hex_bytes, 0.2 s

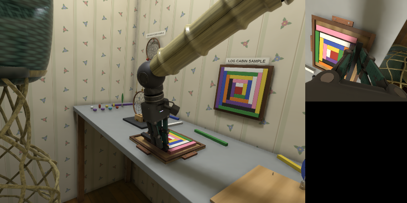R 43 236 545, 20 96 17, -75 26 -61, 15. Camera 289, 1 18 98, 100 -8 0

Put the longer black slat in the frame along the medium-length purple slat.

80580781B800800800FFF
